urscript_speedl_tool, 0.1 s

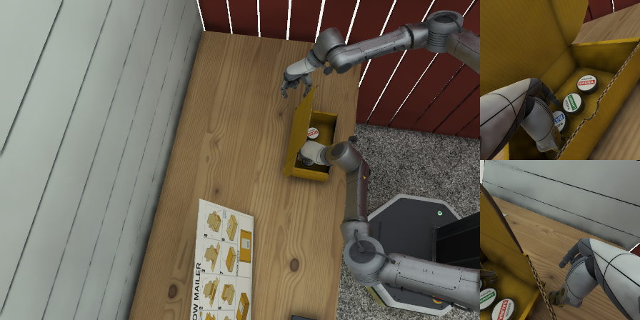R 112 1261 687, 3 94 -35, -99 7 10, 34, tips 13 17 134, 16 87 136, 7 47 80, -11 44 71. L 161 1370 487, -1 100 0, 84 1 -54, 47, tips 12 -7 133, 16 -93 135, 7 -47 77, -11 -44 69. Base. Camera 1388, -7 94 33, 100 7 0

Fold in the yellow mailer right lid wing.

speedl(in_tool([0.073, -0.045, 0.025, -0.16, 0.48, -0.06]), a=5) # right
rq_move(160) # right
set_thumb([0.000, 0.000, 0.000]) # right
set_index([0.000, 0.000, 0.000]) # right
set_middle([0.000, 0.000, 0.000]) # right
set_ring([0.000, 0.000, 0.000]) # right
speedl(in_tool([0.000, 0.000, 0.000, 0.00, 0.00, 0.00]), a=5) # left
rq_move(147) # left
set_thumb([0.000, 0.000, 0.000]) # left
set_index([0.000, 0.000, 0.000]) # left
set_middle([0.000, 0.000, 0.000]) # left
set_ring([0.000, 0.006, 0.011]) # left
set_base([0.000, 0.000, 0.00])
